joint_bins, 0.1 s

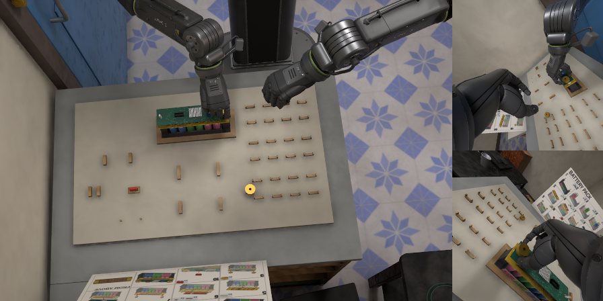R joints 5 34 -36 121 7 -73 39, 426 -144 118, 0 0 -100, 99 13 0, 18, tips 10 18 105, 17 59 106, 6 38 58, -8 35 52, -18 33 47. L joints 74 35 -84 105 81 -45 -14, 483 -21 283, 12 -13 -98, -16 98 -15, 13, tips 12 -21 105, 13 -57 105, 6 -37 62, -8 -34 55, -18 -32 50. Torso joints 922. Base. Camera 961 -103 1364, -32 -3 -95, 7 100 -6

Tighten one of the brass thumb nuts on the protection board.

128 128 128 128 128 128 128 24 127 130 127 129 126 127 128 128 128 128 128 128 128 128 128 128 128 128 128 128 128 128 42 128 128 128 128 128 128 128 128 128 128 128 128 128 128 128 128 128 128 128
